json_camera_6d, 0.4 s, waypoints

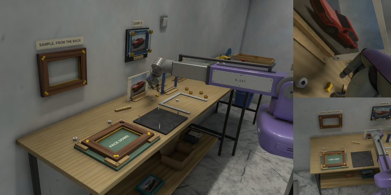R 54 -54 1541, 33 75 58, -61 -30 73, 16, tips 15 23 122, 15 72 123, 7 36 87, -9 31 78, -18 32 70. Base. Camera 578, 6 -93 -37
{"arm": {"position": [0.054, -0.054, 1.541], "rotation": [-0.716, 0.598, -0.360, -0.614, -0.295, 0.732], "gripper": 0.016, "thumb": [0.015, 0.023, 0.122], "index": [0.015, 0.072, 0.123], "middle": [0.007, 0.036, 0.087], "ring": [-0.009, 0.031, 0.078], "little": [-0.018, 0.032, 0.070]}, "base": [0.000, 0.000, 0.000]}

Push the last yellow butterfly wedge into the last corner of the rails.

{"arm": {"position": [0.058, -0.040, 1.562], "rotation": [-0.755, 0.581, -0.304, -0.550, -0.309, 0.776], "gripper": 0.016, "thumb": [0.015, 0.022, 0.121], "index": [0.015, 0.073, 0.123], "middle": [0.007, 0.036, 0.087], "ring": [-0.009, 0.031, 0.077], "little": [-0.017, 0.032, 0.070]}, "base": [0.000, 0.000, 0.000]}
